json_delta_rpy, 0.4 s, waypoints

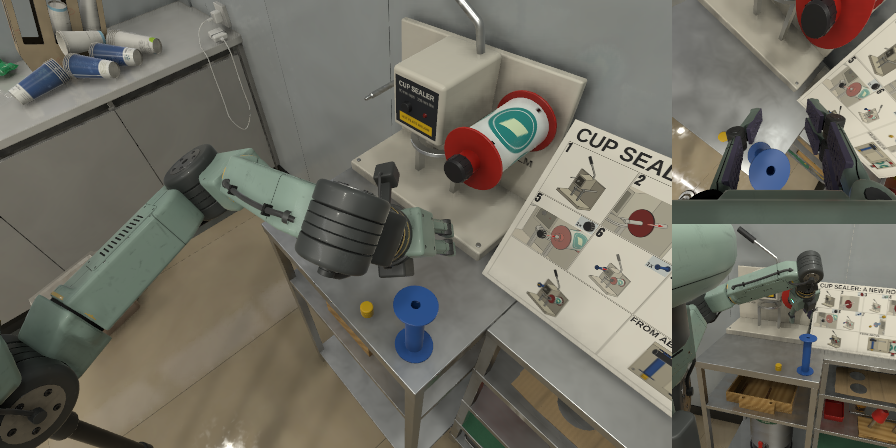R 760 -149 997, 60 18 -78, 62 -72 31, 56. Base. Camera 509 -387 1446, 30 59 -75, 81 -58 -13

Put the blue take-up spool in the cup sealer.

{"arm": {"position": {"x": -33.9, "y": -27.5, "z": -6.9}, "rotation": {"roll": -8.8, "pitch": 23.2, "yaw": 7.4}, "grip": 0.70}, "base": {"forward": -0.1, "left": 0.0, "turn_left": 0.0}}
